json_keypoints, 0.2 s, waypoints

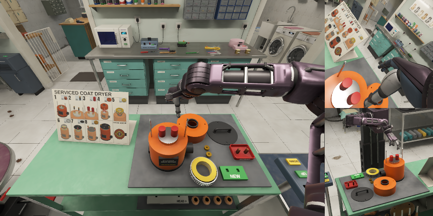R 513 -82 318, 2 2 -100, 96 27 3, 80, tips 13 -7 104, 20 85 105, 5 85 106, -8 34 55, -18 33 50. Base. Camera 134 -8 652, 75 -6 -66, -8 -100 0
{"arm": {"points": [510.2, -84.4, 438.0, 464.7, -95.0, 316.7, 560.7, -68.3, 319.4], "thumb": [12.6, -6.9, 104.3], "index": [19.9, 85.5, 105.3], "middle": [5.1, 85.1, 105.6], "ring": [-8.1, 33.7, 55.4], "little": [-18.2, 33.1, 50.0]}, "base": [0.0, 0.0, 0.000]}

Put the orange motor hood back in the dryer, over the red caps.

{"arm": {"points": [538.8, -138.7, 435.0, 493.1, -149.6, 313.9, 588.9, -123.3, 316.2], "thumb": [12.7, -6.3, 104.2], "index": [19.8, 84.8, 105.3], "middle": [5.1, 85.3, 105.6], "ring": [-8.1, 33.6, 55.4], "little": [-17.9, 33.3, 49.3]}}
